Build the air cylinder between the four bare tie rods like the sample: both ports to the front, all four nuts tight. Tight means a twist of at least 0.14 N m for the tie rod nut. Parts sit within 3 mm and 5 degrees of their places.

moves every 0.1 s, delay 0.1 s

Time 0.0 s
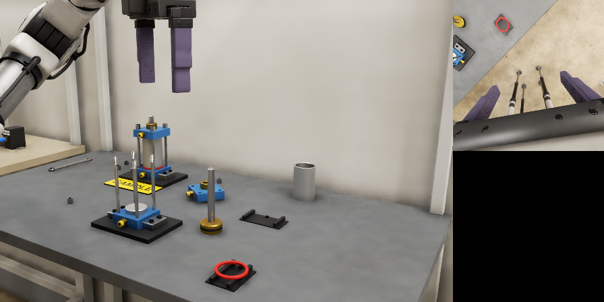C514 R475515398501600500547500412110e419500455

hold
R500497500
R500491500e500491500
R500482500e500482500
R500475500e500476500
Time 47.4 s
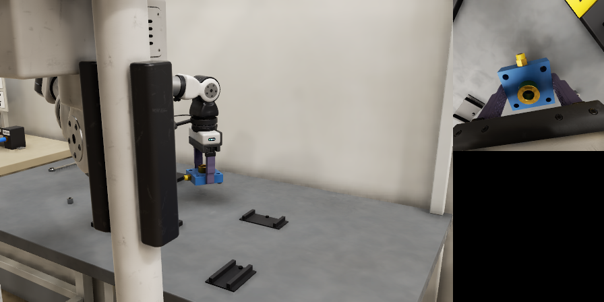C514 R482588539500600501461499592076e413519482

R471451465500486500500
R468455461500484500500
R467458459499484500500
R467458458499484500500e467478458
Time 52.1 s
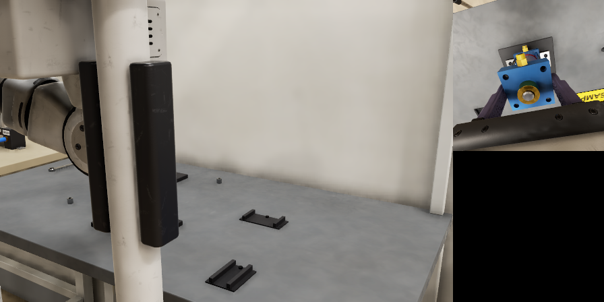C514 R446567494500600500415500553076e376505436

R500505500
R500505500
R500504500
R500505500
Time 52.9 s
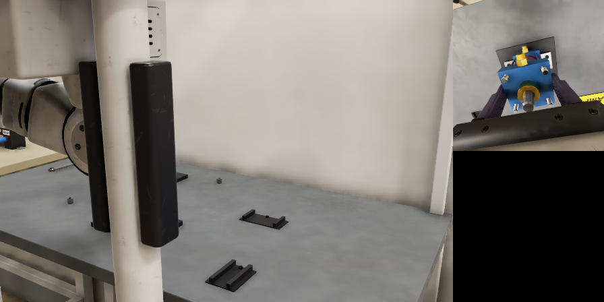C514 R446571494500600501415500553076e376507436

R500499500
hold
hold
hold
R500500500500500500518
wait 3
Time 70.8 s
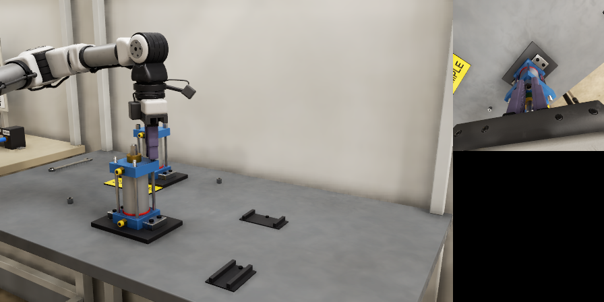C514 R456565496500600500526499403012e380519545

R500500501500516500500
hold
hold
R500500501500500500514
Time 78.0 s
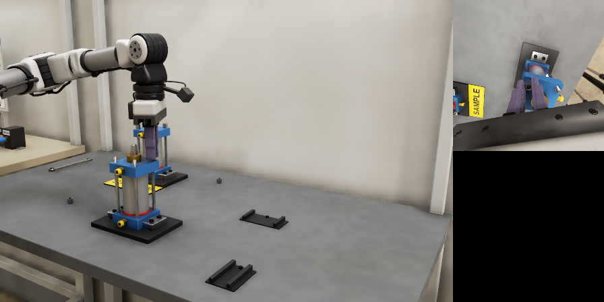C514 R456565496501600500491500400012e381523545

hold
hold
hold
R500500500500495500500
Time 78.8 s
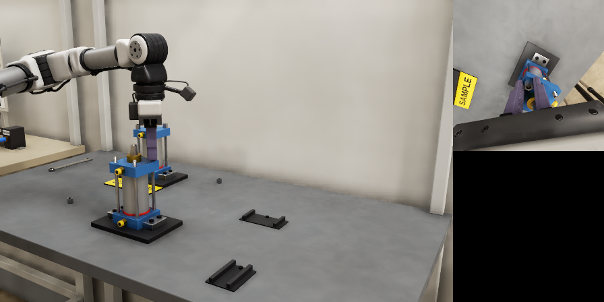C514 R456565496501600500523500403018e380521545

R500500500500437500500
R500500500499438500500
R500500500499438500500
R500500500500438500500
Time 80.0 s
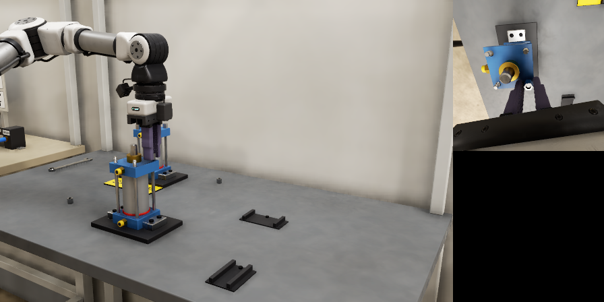C514 R456565496500600500530500596018e377503542

R500500500500437500500
R500500500500438500500e500500500
R500500500501438500500e500500500
R500500500501438500500e500502501
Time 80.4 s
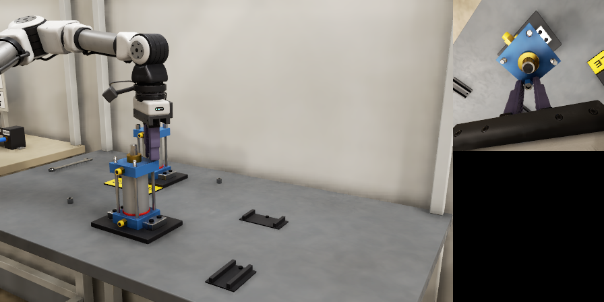C514 R456565496500600500446500584018e377502541

R500500500500438500500e500502501
R500499500500438500500e500497499
R500500500500437500500e500503501
R500500500500441500482e500500500
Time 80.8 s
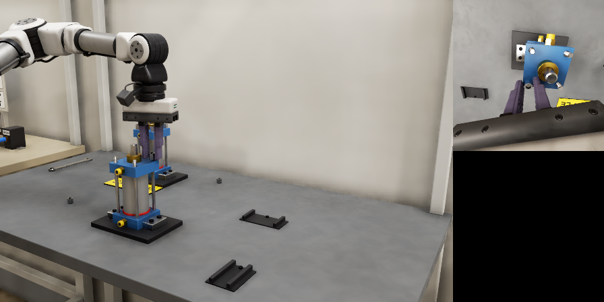C514 R456565496500600500401500513018e377502542

R500500500500462500500
R500500500500484500500
hold
hold
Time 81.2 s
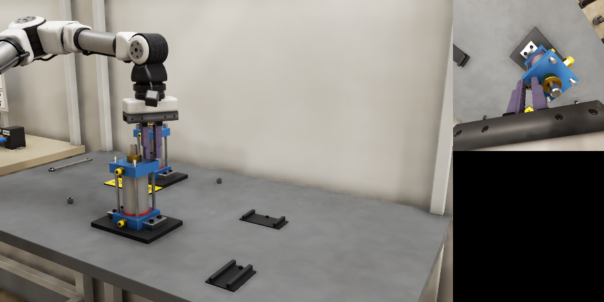C514 R456565496501600500409501458012e377502542

hold
R500500500500525500500
R501500500500549500500
R500500500500562500500e503522506
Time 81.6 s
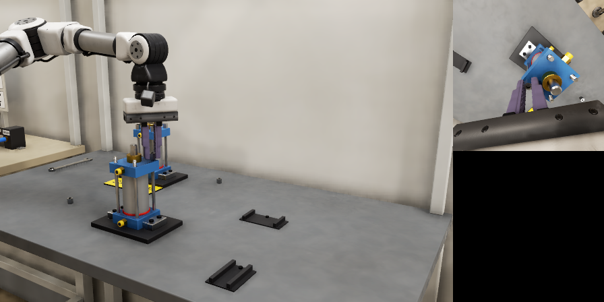C514 R456565496500600500403500478012e377502542

R500500500500562500500
R500500500500562500500
R500500500500562500500
R500500500500562500500
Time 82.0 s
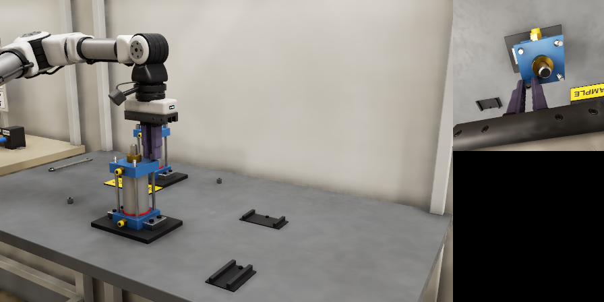C514 R456565496500600500420500560012e379510544

R500500500500562500500e504519503
R500500500500563500500
R500500500499563500500
R500500500500562500500
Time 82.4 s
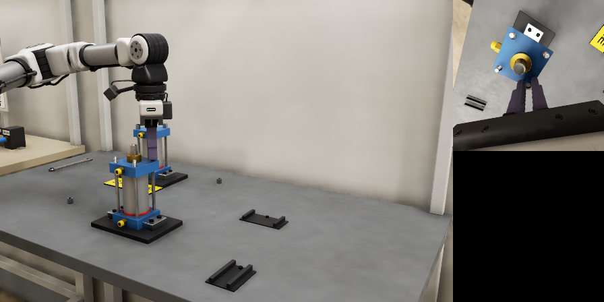C514 R456565496500600501495499600012e380517545

R500500500500562500500e501503500
R500500501500562500500e498497500
R500500501500562500500
R500500501500562500500
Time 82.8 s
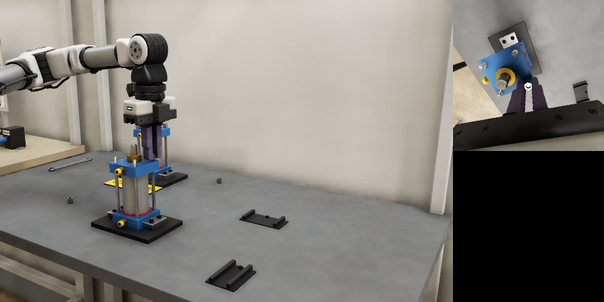C514 R456566495501600500573499569012e380520545

R500500501500563500500e499498500
R500500501500563500500e499493499
R500500501500562500500
R500500501500562500500
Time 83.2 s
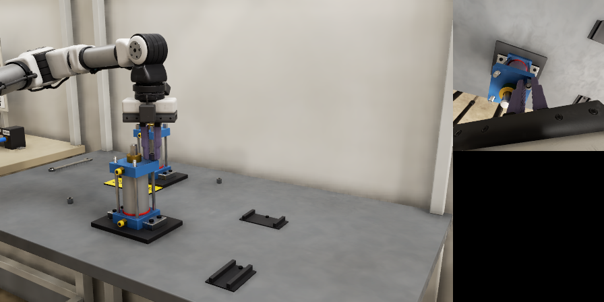C514 R456566495501600500599499488012e380520545

R500500501500562500500e500496499
R501500501500562500500
R501500501500562500500
R501500501500563500500e501501500
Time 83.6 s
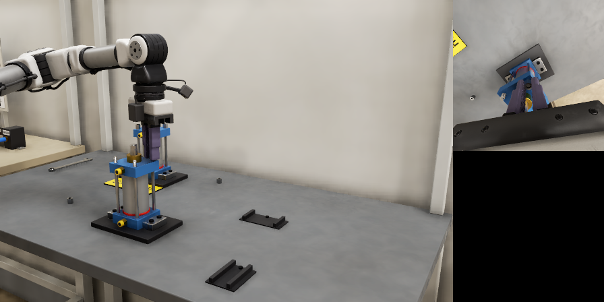C514 R455566495501600500555499416012e380520545

R501500501500559500500e499491499
R501500501500538500500
hold
hold
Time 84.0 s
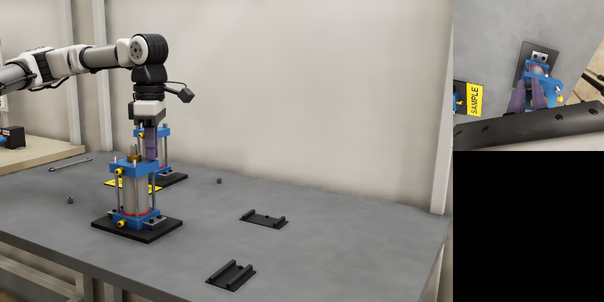C514 R455566496500600500492500400012e380520545

R501500500500500499500
hold
hold
R501500500500500500514
R501500500500500500506
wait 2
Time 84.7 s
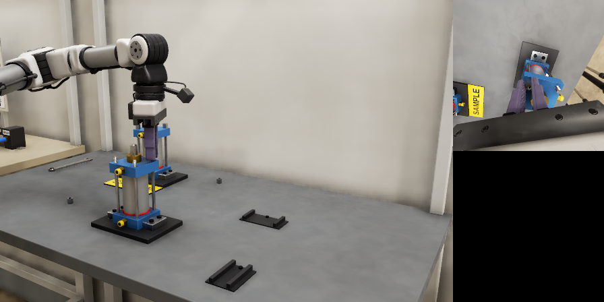C514 R456566496500600500490500400018e380520545

R500500500500486500500
R500500500500463500500
R500500500501445500500
R500500500500439500500
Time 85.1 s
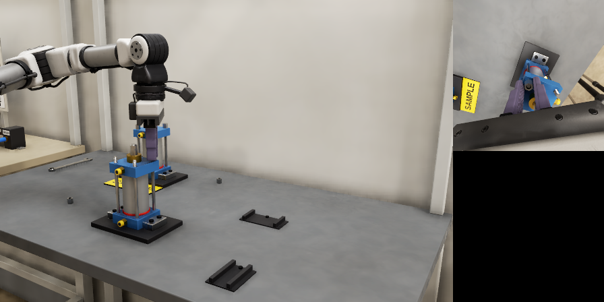C514 R456566496500600500512500401018e380518545

R500500500500438500500
R500500500500437500500
R500500500500437500500
R500500500500438500500
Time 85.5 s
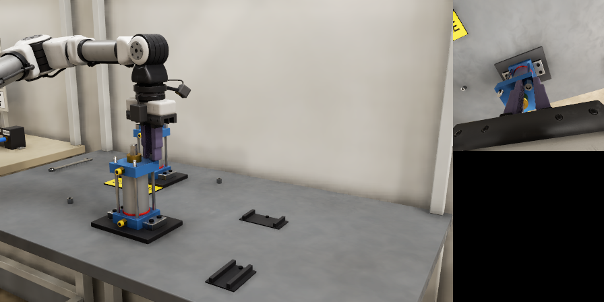C514 R456566496500600500584500445018e379511544

R500500500500438500500
R500500500500438500500
R500500500500438500500e497488497
R500500500500438499500e498496499
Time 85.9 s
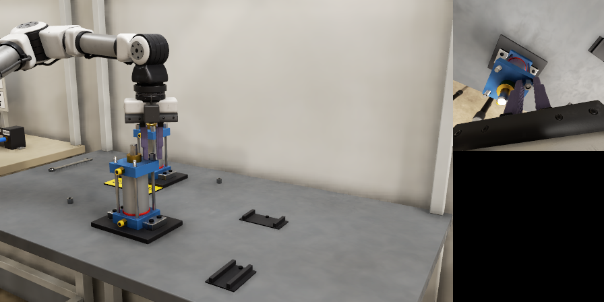C514 R456566496500600500596500529018e378504542

R500500500500437499500e499497499
R500500500500437500500e500503501
R500499500500438500500
R500500500500438500500e500502501
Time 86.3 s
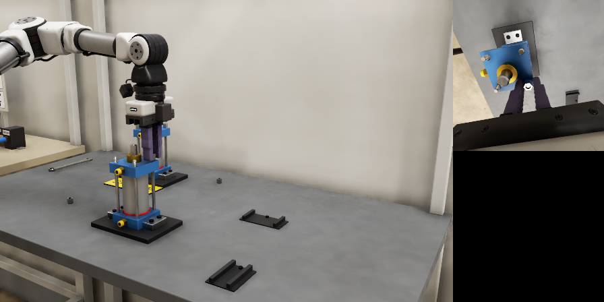C514 R456566496501600500539500592018e377502542

R500500500500438500500e500501501
R500500499500438500500e500502501
R500500500500438500500e500501500
R500500500500437500500
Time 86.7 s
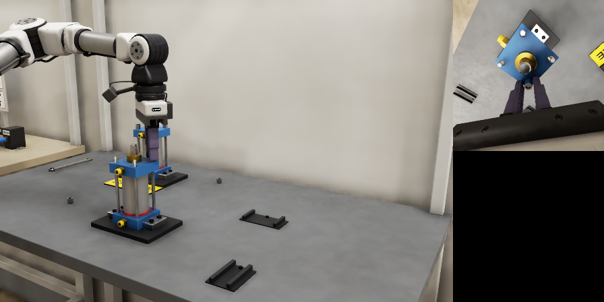C514 R456566496501600500455500589018e377502542

R500500500500437500500e501501500
R500500500500438500500e500500500
R500500500500438500500e501504501
R500500501500438500500e500500500
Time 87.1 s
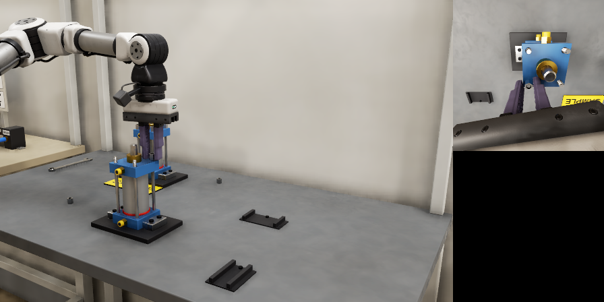C514 R456566495501600500403501523018e377503542

R500500500500451500482
R500500500500474500500
R500500500500492500500
hold
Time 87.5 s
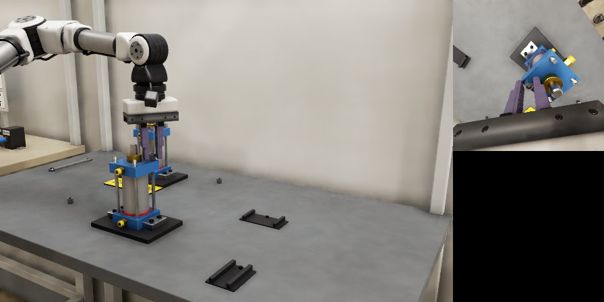C514 R456566496501600500409501459016e377501541

hold
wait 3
R500500500500524500500e502511503
R500500500500548500500
R500500500500562500500
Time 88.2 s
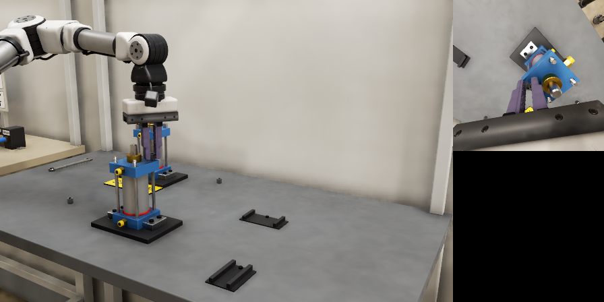C514 R456566496501600500405501467012e377502542

R500500500500562500500
R500500500500562500500
R500500500500562500500e504520504
R500500500500563500500
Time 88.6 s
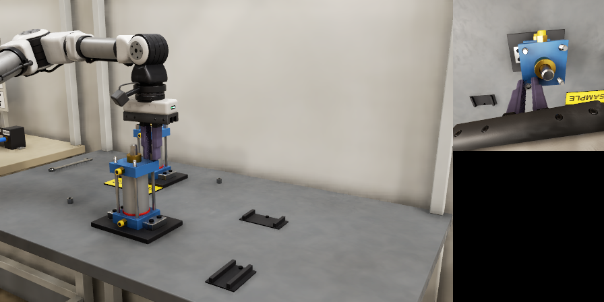C514 R456566496500600500414500551012e378510544

R500500500500563500500
R500500500500562500500
R500500500500562500500
R500500500500562500500
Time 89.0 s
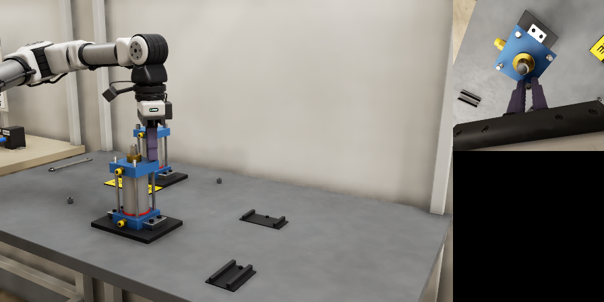C514 R456566496500600500484500599012e380517545

R500500500500563500500
R500500500500563500500e499498500
R500500500500562500500
R500500500500562500500
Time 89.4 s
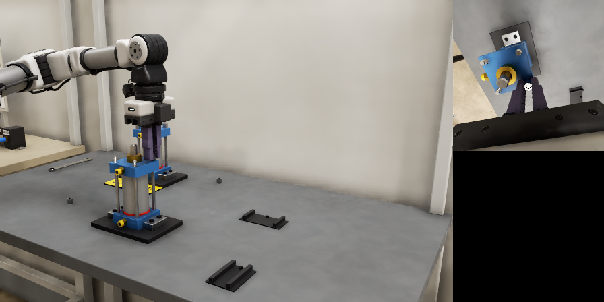C514 R456566496501600500565499576012e380520545

R500500500500562500500e500501500
R500500500500562500500e500495499
R500500500500562500500
R500500500500563501500
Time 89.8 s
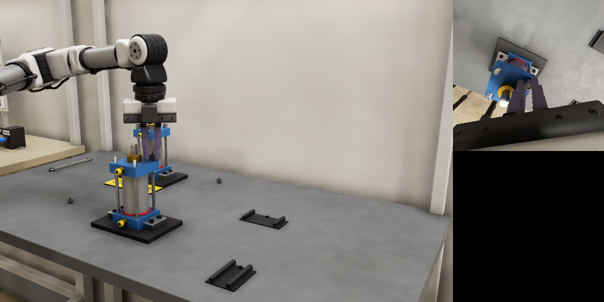C514 R456566496501600500600499499012e380520545

R500500500500563501500e500498500
R500500500500562500500e499493499
R500500500500562500500
R500500501500563500500
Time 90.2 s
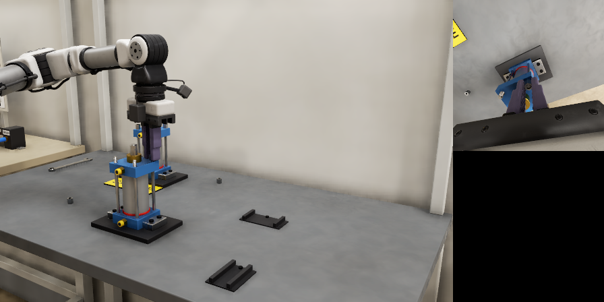C514 R456566496501600500564500423012e380520545

R500500500500559500500
R500500500500538500500
hold
R500500500500503500500
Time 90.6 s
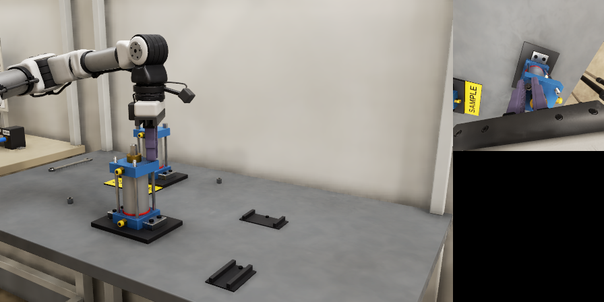C514 R456566496501600500493500400012e381524545

hold
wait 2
R500500501500500500514
R500500501500500500506
hold
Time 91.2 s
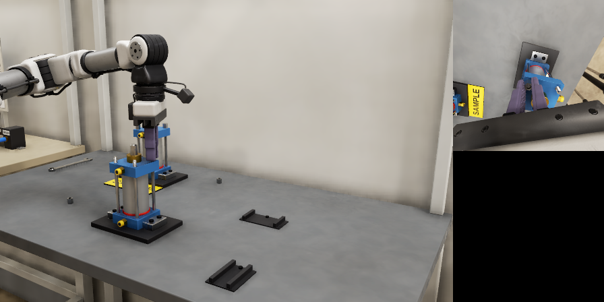C514 R456566496501600500491500400012e381524545

hold
R500500500
hold
hold
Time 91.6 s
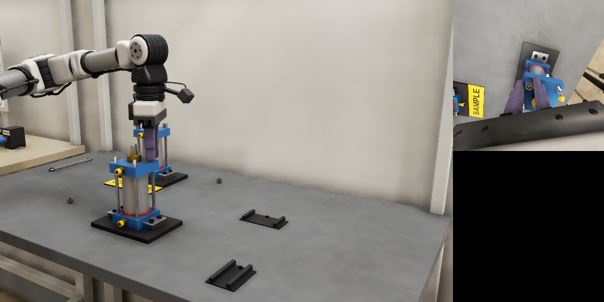C514 R456566496501600500491500400018e381524545

hold
R500500500500487500500
R500500500500463500500
R500500500500445500500
R500500500500439500500
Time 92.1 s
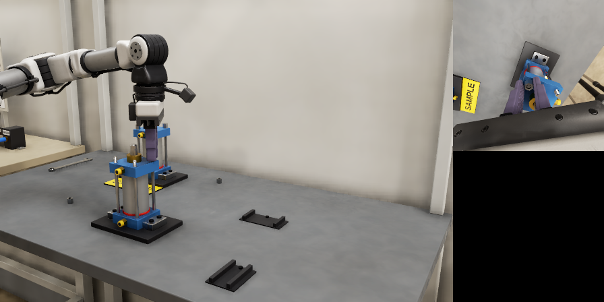C514 R456566496501600500512500401018e381523545

R500500500500438500500
R500500500500437500500
R500500500500437500500
R500500500500438500500
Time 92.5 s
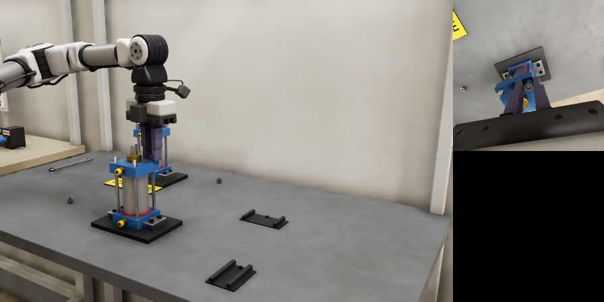C514 R456566496501600500584500445018e380516545

R500500500500438500500
R500499500500438500500
R500499500500438500500
R500500500500438500500
